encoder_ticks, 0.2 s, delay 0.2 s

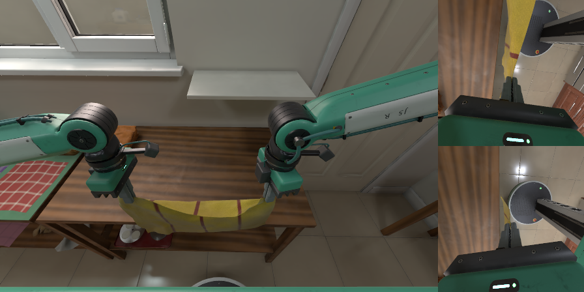R joints 122 37 -116 136 -68 69 165, 354 -128 281, -11 1 -99, -97 -22 11, 2. L joints 90 61 -82 139 103 -96 -11, 352 230 278, -13 -1 -99, -99 1 13, 2. Torso joints 648. Base. Head 0 45. Camera 136 1 681, 71 0 -71, 0 -100 0
3440,2469,730,3590,1273,2830,3923,2,3069,2737,1117,3629,3224,953,1923,2,648,0,0,2048,2048,2560

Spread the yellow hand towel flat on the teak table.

3408,2470,710,3584,1269,2818,3925,0,3058,2742,1079,3622,3217,970,1907,0,647,0,0,2048,2048,2559
